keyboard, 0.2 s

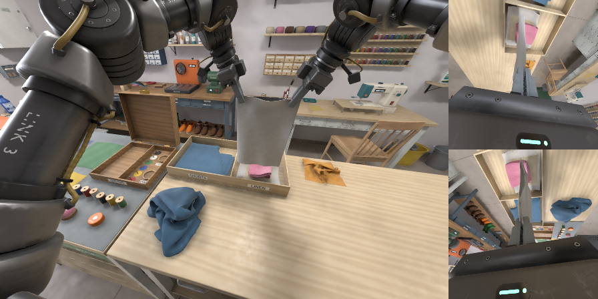R 223 164 488, -31 90 29, -23 23 -95, 3. L 59 163 528, 42 90 12, 23 -23 95, 3. Base. Camera 1450, 0 59 81, 100 0 0

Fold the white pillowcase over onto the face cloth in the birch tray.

R> a3 r6 s14 i1 x3 L> a3 r6 s14 i1 x2
